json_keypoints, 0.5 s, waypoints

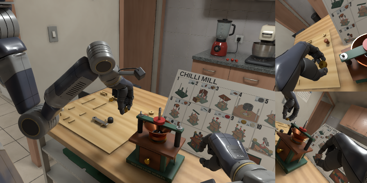R 580 -140 1034, 5 65 -75, 26 72 64, 5, tips 15 32 124, 15 61 125, 6 44 75, -10 40 66, -21 39 60. L 441 125 1053, 1 0 -100, -65 -76 -1, 17, tips 16 -29 124, 23 -62 125, 6 -60 125, -10 -43 55, -22 -42 51. Base. Camera 269 -473 1392, 31 86 -40, 94 -33 3
{"right": {"points": [573.6, -218.7, 1124.3, 576.5, -149.1, 1025.7, 583.0, -131.1, 1041.8], "thumb": [14.8, 32.2, 124.2], "index": [15.4, 60.9, 125.3], "middle": [6.1, 43.5, 74.7], "ring": [-9.7, 40.3, 65.9], "little": [-21.4, 39.3, 59.5]}, "left": {"points": [439.1, 124.2, 1173.2, 428.6, 110.8, 1053.1, 452.5, 138.6, 1053.4], "thumb": [15.7, -29.3, 124.2], "index": [23.4, -61.7, 125.0], "middle": [5.5, -60.1, 125.3], "ring": [-10.5, -42.8, 55.5], "little": [-22.1, -42.0, 50.7]}, "base": [0.0, 0.0, 0.000]}

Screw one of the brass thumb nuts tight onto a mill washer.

{"right": {"points": [574.1, -219.9, 1124.2, 577.1, -150.4, 1025.7, 583.5, -132.5, 1041.6], "thumb": [14.7, 32.1, 124.3], "index": [15.4, 61.8, 124.9], "middle": [6.0, 43.4, 74.5], "ring": [-9.8, 40.6, 66.4], "little": [-21.0, 39.3, 60.0]}, "left": {"points": [479.6, 75.5, 1221.6, 474.5, 66.5, 1101.6, 484.8, 85.8, 1101.7], "thumb": [14.7, -43.3, 120.2], "index": [22.6, -56.7, 123.5], "middle": [5.6, -52.6, 121.4], "ring": [-10.7, -43.0, 55.1], "little": [-21.7, -41.9, 50.7]}}
